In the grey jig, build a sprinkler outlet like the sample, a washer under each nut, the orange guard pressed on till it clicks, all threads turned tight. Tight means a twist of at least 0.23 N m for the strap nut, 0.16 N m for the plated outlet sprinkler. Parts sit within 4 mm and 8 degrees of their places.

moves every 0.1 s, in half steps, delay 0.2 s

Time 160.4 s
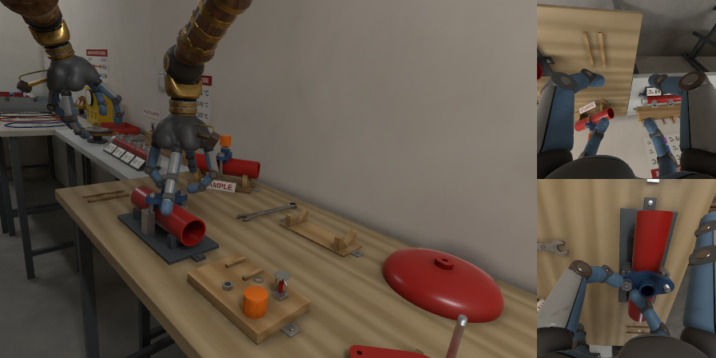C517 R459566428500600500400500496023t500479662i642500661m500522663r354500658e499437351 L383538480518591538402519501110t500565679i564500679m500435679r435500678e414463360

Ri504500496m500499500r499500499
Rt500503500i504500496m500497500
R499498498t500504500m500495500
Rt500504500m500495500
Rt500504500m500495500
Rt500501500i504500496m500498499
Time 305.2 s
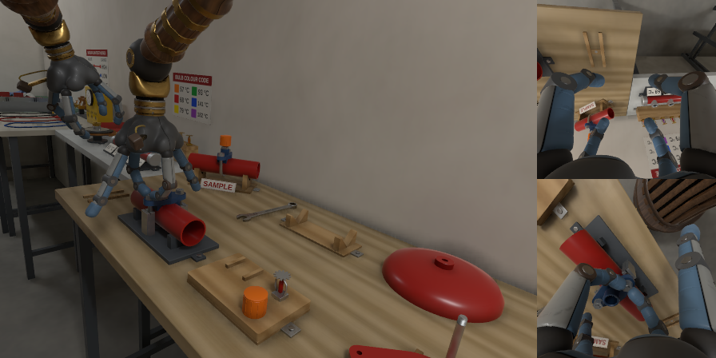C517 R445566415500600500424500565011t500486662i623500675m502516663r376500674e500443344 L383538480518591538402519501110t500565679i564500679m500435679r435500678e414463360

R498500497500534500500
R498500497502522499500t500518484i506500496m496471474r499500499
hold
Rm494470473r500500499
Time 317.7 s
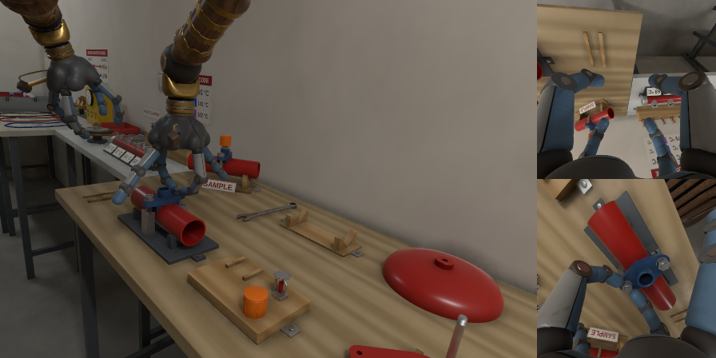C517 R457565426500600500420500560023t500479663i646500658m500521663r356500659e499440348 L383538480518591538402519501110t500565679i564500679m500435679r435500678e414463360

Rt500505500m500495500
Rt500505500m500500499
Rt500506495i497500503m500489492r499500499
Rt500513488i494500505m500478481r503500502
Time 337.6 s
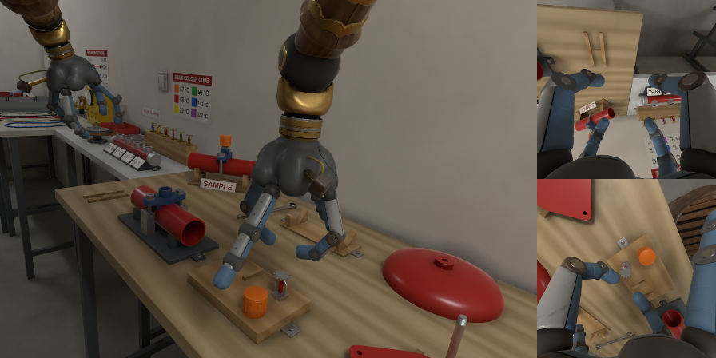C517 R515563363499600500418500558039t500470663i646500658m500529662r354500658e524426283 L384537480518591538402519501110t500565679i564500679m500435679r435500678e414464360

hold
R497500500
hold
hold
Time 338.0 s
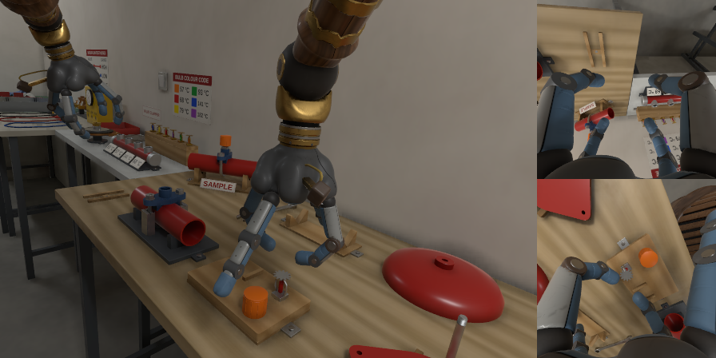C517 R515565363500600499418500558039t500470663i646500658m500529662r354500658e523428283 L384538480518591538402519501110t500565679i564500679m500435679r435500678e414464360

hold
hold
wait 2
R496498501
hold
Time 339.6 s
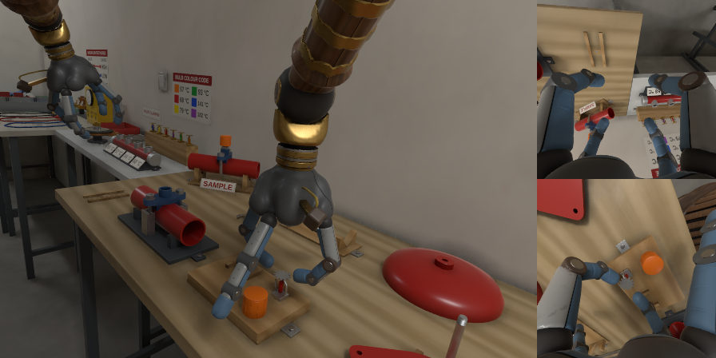C517 R515573363500600500419500558039t500470663i646500658m500529662r354500658e519436282 L384537480518591538402519501110t500565679i564500679m500435679r435500678e414464360

hold
hold
hold
Rt500505500m500495500
Rm500490500
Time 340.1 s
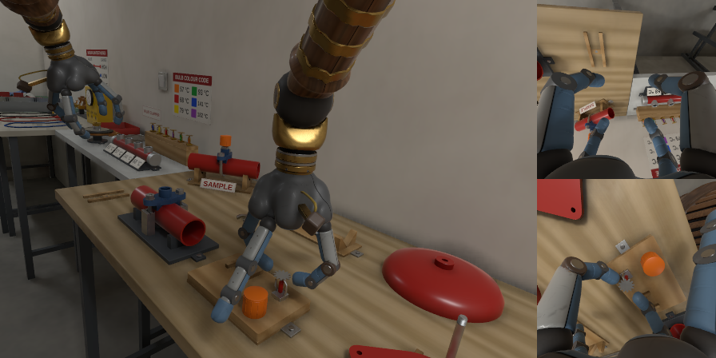C517 R515574363500600500419500558039t500470663i646500658m500529662r354500658e518438282 L384538480518591538402519501110t500565679i564500679m500435679r435500678e414464360

Rt500505500m500495500
Rt500504500m500495500
Rt500504500m500497500
Rt500500499m500498499
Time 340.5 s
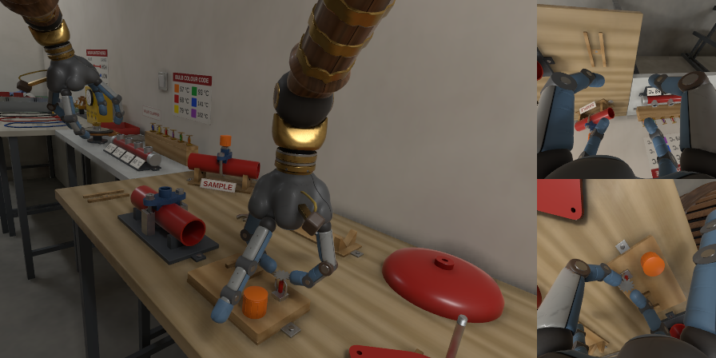C517 R515574363500600500419500558027t500476663i646500658m500523663r354500658e518438282 L384538480518591538402519501110t500565679i564500679m500435679r435500678e414464360

Rt500502498i498500502m500495497r504500503
Rt500501500i499500500m500499500r500500499
Rt500503499i499500501m500496498r501500501
Rt500505497i496500503m500492495r505500504
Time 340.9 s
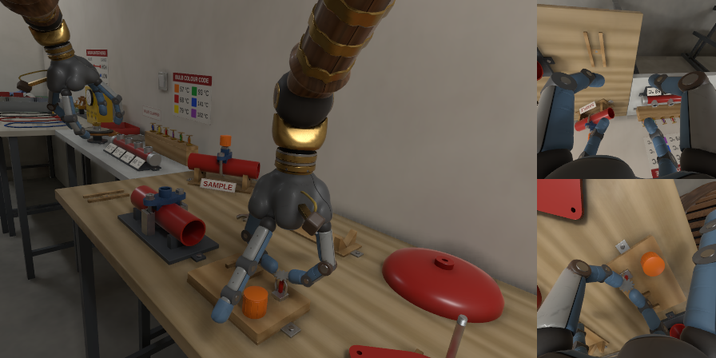C517 R515574363500600500419500558022t500478662i645500658m500520662r357500659e518438282 L384538480518591538402519501110t500565679i564500679m500435679r435500678e414464360

R497492500t500506496i493500505m500490493r508500506
R497480500i492500506r508500506
R497470500i492500506r508500506
R497464500i492500505r508500505
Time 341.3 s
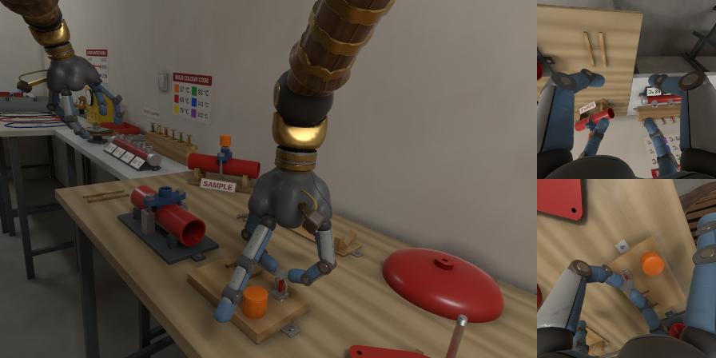C517 R515573363500600500419500558022t500479662i638500664m500520662r362500663e518438282 L384538480518591538402519501110t500565679i564500679m500435679r435500678e414464360

R497468500i492500505r508500505
R496478501i492500505r508500505
R497486500i492500505r508500504
R497492500i491500505r508500504
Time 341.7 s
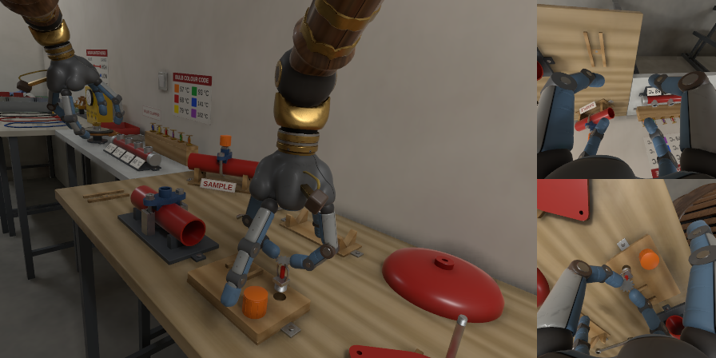C517 R515567363500600500419500558022t500479662i628500671m500520662r371500670e520434279 L384537480518591538402519501110t500565679i564500679m500435679r435500678e414464360

R498494501i494500503r507500504
hold
Ri497500501r505500503
hold
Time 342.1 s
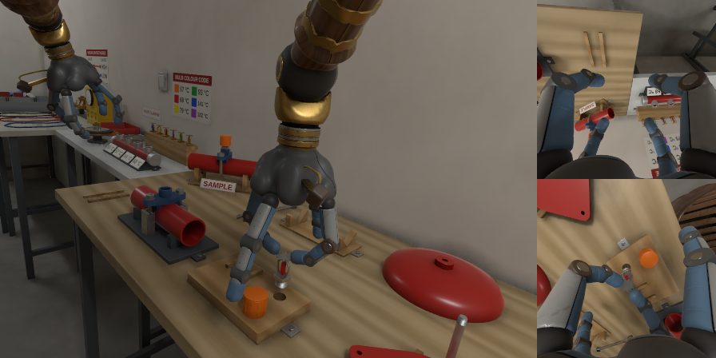C517 R516566363500600500419500558022t500479662i619500676m500520662r380500675e520433279 L384538480518591538402519501110t500565679i564500679m500435679r435500678e414464360

Ri497500501
R484494509
R463488528500498500500
R445480547500482500500
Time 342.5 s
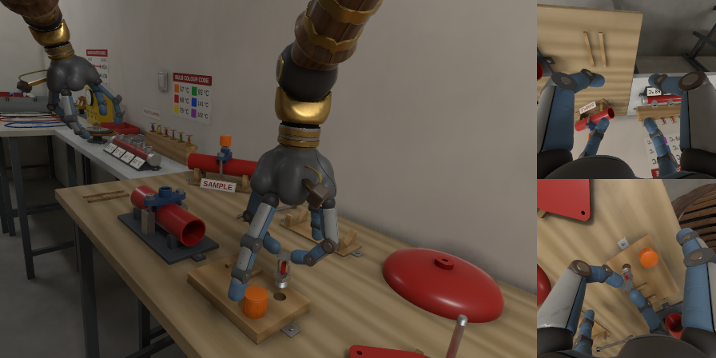C517 R515565363500600500419500558022t500479662i616500677m500520662r384500677e520433279 L384538480518591538402519501110t500565679i564500679m500435679r435500678e414464360

R432474559499458498500
R426474564499440498500e513476586
R426474564498430501500e511470594
R430474560498426501500e506470594
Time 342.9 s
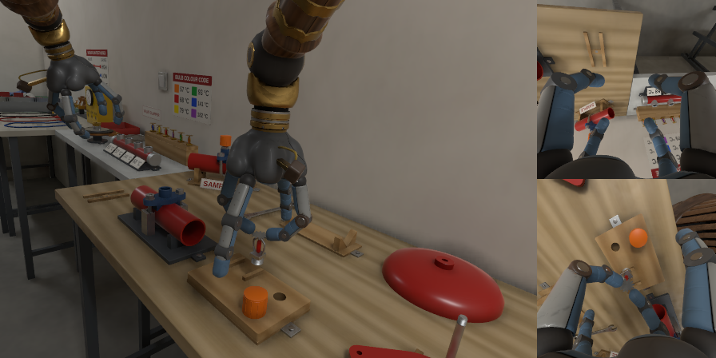C517 R503561374501600500408501539022t500479662i615500677m500520662r384500677e521433288 L384537480518591538402519501110t500565679i564500679m500435679r435500678e414464360

R429474559501426502500e500470593
R429474559501426502500
R430474560500426500500
R430474560500428500500
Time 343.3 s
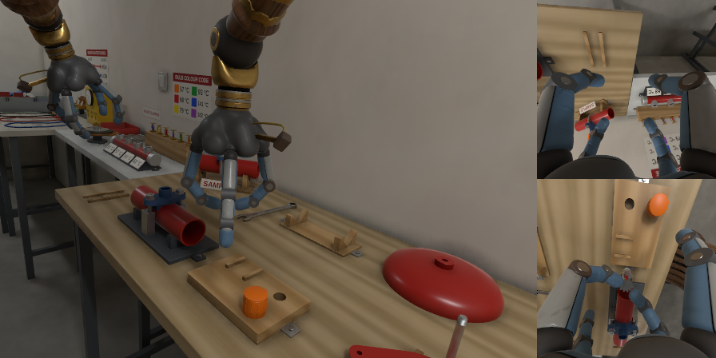C517 R487556388500600500402500482022t500479662i615500677m500520662r384500677e523426309 L384538480518591538402519501110t500565679i564500679m500435679r435500678e414464360

R429476562501428502500
R430474560501426502500e473470596
R430474560500426500500
R428474560500434500500
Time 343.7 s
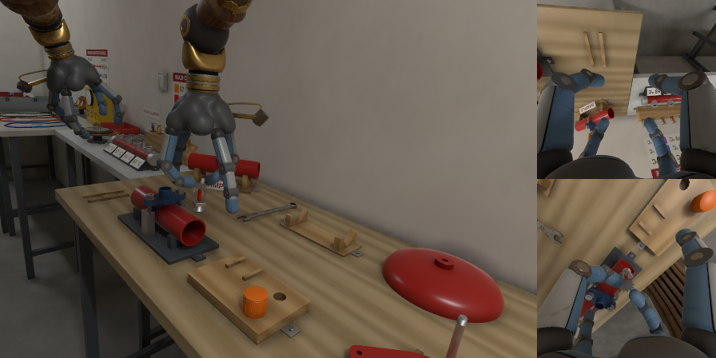C517 R472551402500600500427500431022t500479662i615500677m500520662r384500677e519420329 L384538480518591538402519501110t500565679i564500679m500435679r435500678e414463359

R424476562500448500500
R434482555501468502500
R452490539501488502500e468500547
R471496522e479502529
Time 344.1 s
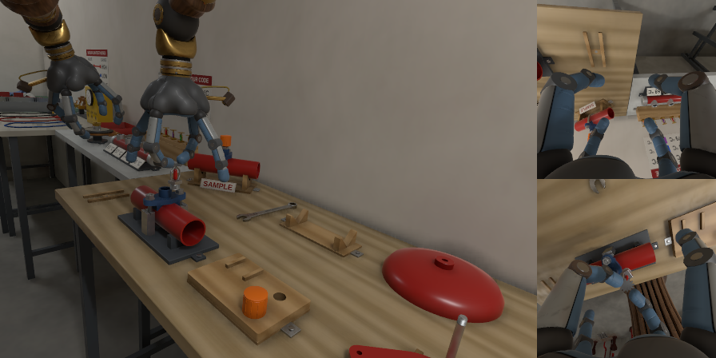C517 R456546416500600499466500406022t500479662i615500677m500520662r384500677e511414349 L383538480518591538402519501110t500565679i564500679m500435679r435500678e414463359

R487502510
R494504502
R497504500
hold
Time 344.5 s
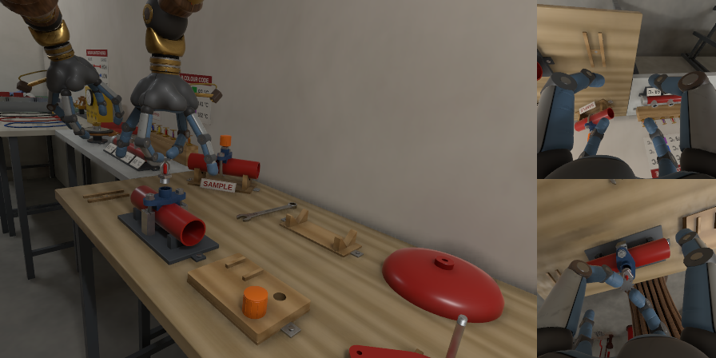C517 R451546421500600500468499405022t500479662i615500677m500520662r384500677e506415356 L383538480518591538402519501110t500565679i564500679m500435679r435500678e414463360

R499500498502498499500
hold
R496498498500500500500
hold
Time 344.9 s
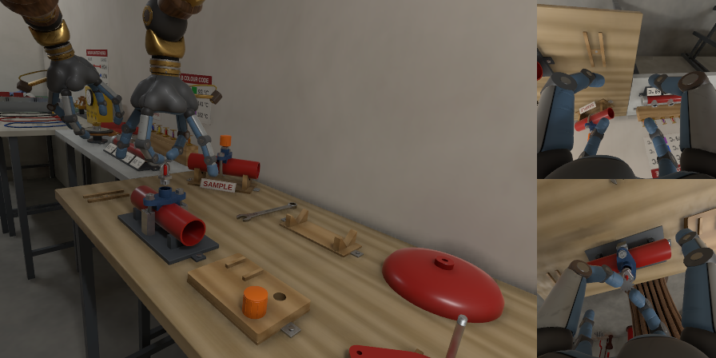C517 R451546421500600500469500405022t500479662i615500677m500520662r384500677e506415356 L383538480518591538402519501110t500565679i564500679m500435679r435500678e414463360

hold
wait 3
R500500497
hold
R499498496
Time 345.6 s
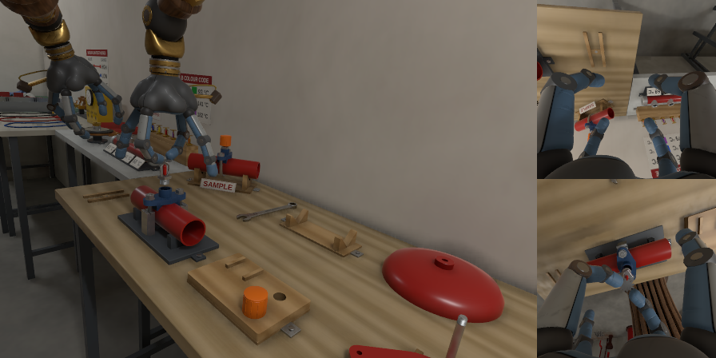C517 R451546421500600500468500405022t500479662i615500677m500520662r384500677e506415356 L383538480518591538402519501110t500565679i564500679m500435679r435500678e414463360

hold
hold
hold
R499502498
R499504498
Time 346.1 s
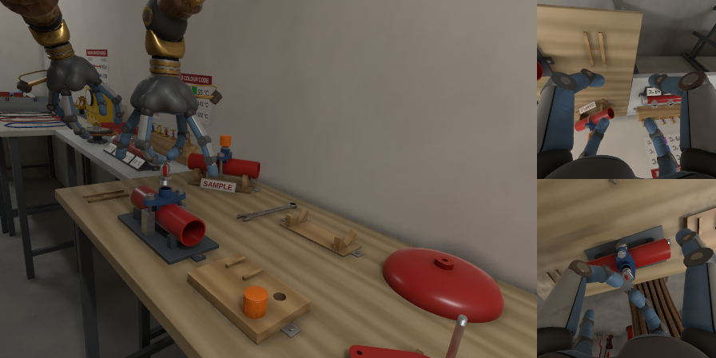C517 R451546420500600500468500405022t500479662i615500677m500520662r384500677e506415356 L383538480518591538402519501110t500565679i564500679m500435679r435500678e414463360

R497504500
R499504498
R499506498
R499508498
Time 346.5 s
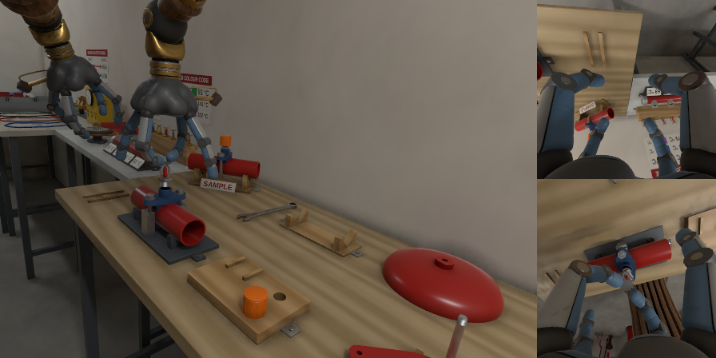C517 R451547421500600500468500405022t500479662i615500677m500520662r384500677e506416356 L383538480518591538402519501110t500565679i564500679m500435679r435500678e414463360

R499508498
R499508498
R499508498
R498508497
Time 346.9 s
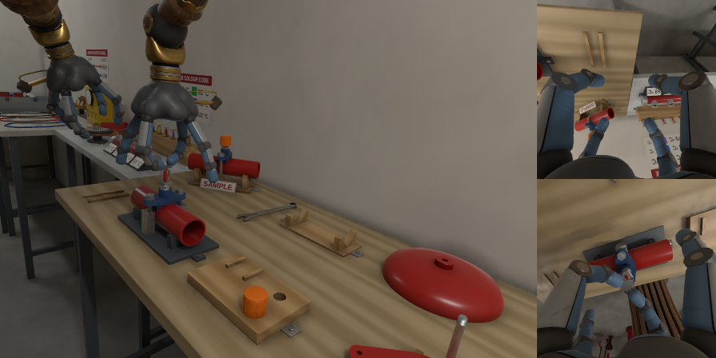C517 R451550421500600500468500405022t500479662i615500677m500520662r384500677e505417356 L383538480518591538402519501110t500565679i564500679m500435679r435500678e414463360

R498504497
R499498498
hold
hold
hold
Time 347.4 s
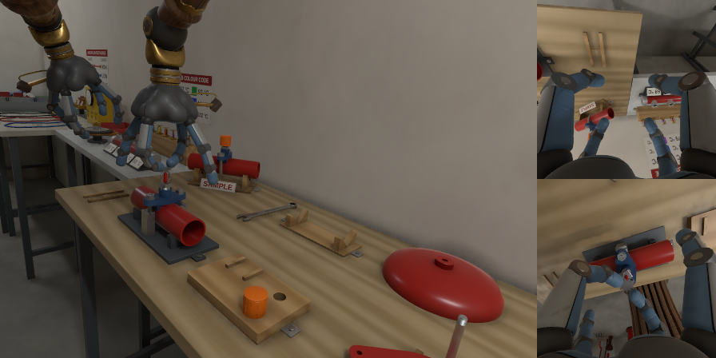C517 R451551421500600500468500405022t500479662i615500677m500520662r384500677e505418356 L383538480518591538402519501110t500565679i564500679m500435679r435500678e414463360

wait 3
R499498498499536498500
R499498498499576498500
R498498497500592500500e501534479
R499500496502596499500
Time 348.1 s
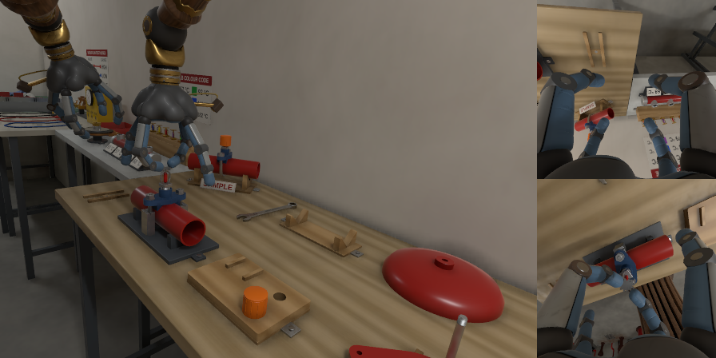C517 R451551421500600499450500413022t500479662i615500677m500520662r384500677e505420355 L383538480518591538402519501110t500565679i564500679m500435679r435500678e414463360

R499500496502598499500
R499498496500600500500e499538473
R499498498500600500500
R499500498500598500500
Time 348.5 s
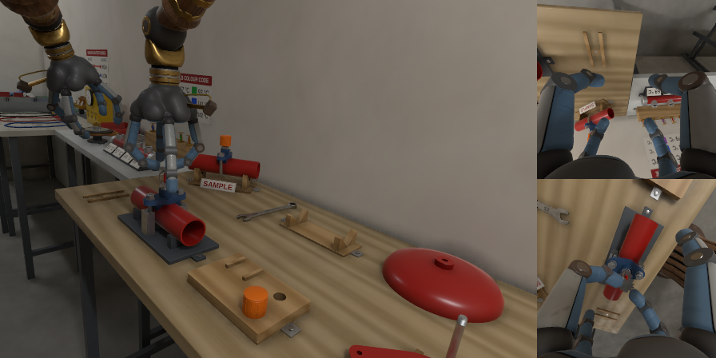C517 R451551421500600500404500471022t500479662i615500677m500520662r384500677e506428349 L383538480518591538402519501110t500565679i564500679m500435679r435500678e414463360

R500500497502598499500
R500500497502598499500e489544473
R499500496500600500500
R499500496500602500500e484548472
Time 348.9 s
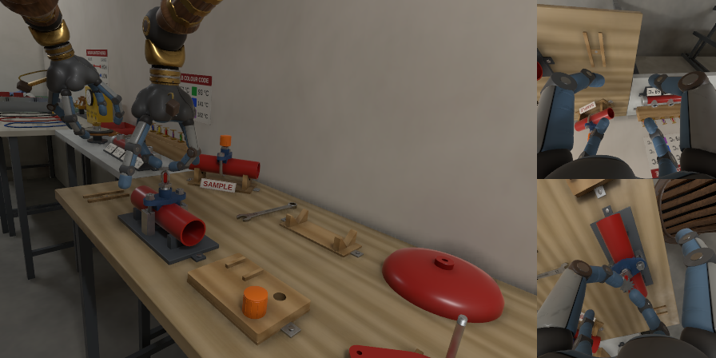C517 R451551421500600500411500546022t500479662i615500677m500520662r384500677e504438342 L383538480518591538402519501110t500565679i564500679m500435679r435500678e414463360

R499500498500602500500
R499500498502602499500
R499500496500602497500e471550472
R498500497499604498500
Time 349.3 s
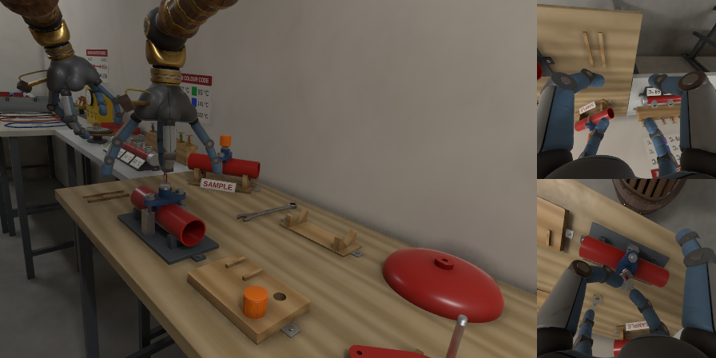C517 R451551421500600500471500596022t500479662i615500677m500520662r384500677e501448335 L383538480518591538402519501110t500565679i564500679m500435679r435500678e414464360

R499500498500606500500e464552472
R499500498502608499500
R499500498502608499500e456552475
R498500497502608499500
